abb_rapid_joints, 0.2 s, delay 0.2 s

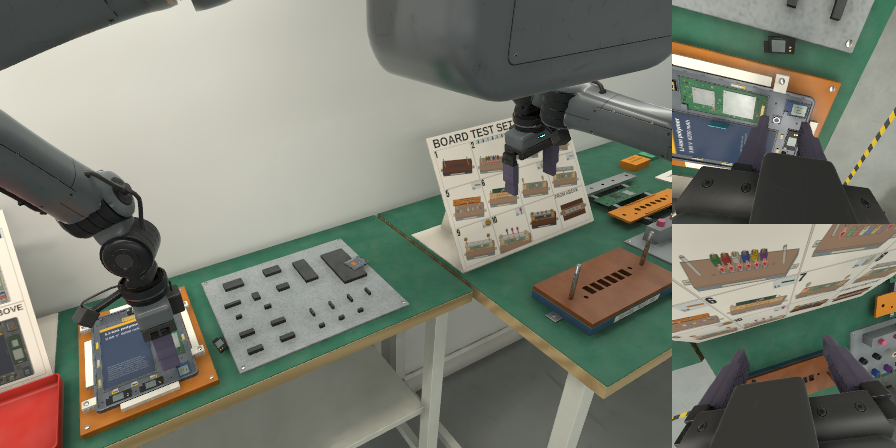R joints -35 10 7 135 3 -100 -1, 239 -351 175, 1 -20 -98, -4 -98 20, 94. L joints 45 74 -99 103 -39 -21 22, 267 431 47, 0 0 -100, -100 -4 0, 38. Torso joints 598. Base. Camera -362 405 587, 78 -38 -49, -46 -89 -6
T_ROB_R: MoveAbsJ [-34.6,9.8,7.5,134.6,2.7,-100.2,-1.0], vmax, fine, tool0;
T_ROB_R: g_MoveTo 94.0;
T_ROB_L: MoveAbsJ [44.7,74.1,-98.6,102.5,-39.5,-21.1,21.8], vmax, fine, tool0;
T_ROB_L: g_MoveTo 37.7;
Set_torso [597.6];
Set_base [0.0,0.0,0.0];

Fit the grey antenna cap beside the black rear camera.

T_ROB_R: MoveAbsJ [-34.6,9.8,7.6,134.7,2.7,-100.3,-1.1], vmax, fine, tool0;
T_ROB_L: MoveAbsJ [46.0,61.4,-95.8,105.3,-48.9,-30.1,39.2], vmax, fine, tool0;
T_ROB_L: g_MoveTo 48.1;
Set_base [0.1,0.1,0.0];
